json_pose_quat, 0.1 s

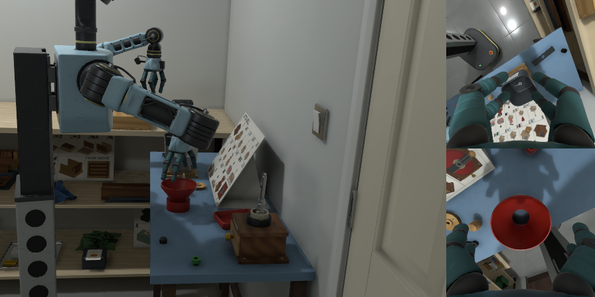R 350 -33 127, 0 0 -100, -66 -75 0, 112, tips 19 -83 121, 19 83 120, -19 83 120, -19 -83 121. L 361 438 336, 0 0 -100, 71 70 0, 37, tips 19 26 131, 19 -26 131, -19 -26 131, -19 26 132. Base. Camera -90 -1533 653, 35 90 -27, 93 -35 6
{"right": {"position": [0.350, -0.033, 0.127], "rotation": [0.001, 0.935, -0.355, 0.000], "gripper": 0.112, "thumb": [0.019, -0.083, 0.121], "index": [0.019, 0.083, 0.120], "middle": [-0.019, 0.083, 0.120], "ring": [-0.019, -0.083, 0.121]}, "left": {"position": [0.361, 0.438, 0.336], "rotation": [0.001, -0.384, -0.923, 0.002], "gripper": 0.037, "thumb": [0.019, 0.026, 0.131], "index": [0.019, -0.026, 0.131], "middle": [-0.019, -0.026, 0.131], "ring": [-0.019, 0.026, 0.132]}, "base": [0.000, 0.000, 0.000]}

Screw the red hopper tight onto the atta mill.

{"right": {"position": [0.349, -0.033, 0.123], "index": [0.019, 0.084, 0.120], "ring": [-0.019, -0.083, 0.120]}, "left": {"position": [0.360, 0.437, 0.336], "gripper": 0.036, "thumb": [0.019, 0.027, 0.131], "index": [0.019, -0.027, 0.131], "middle": [-0.019, -0.026, 0.132]}}
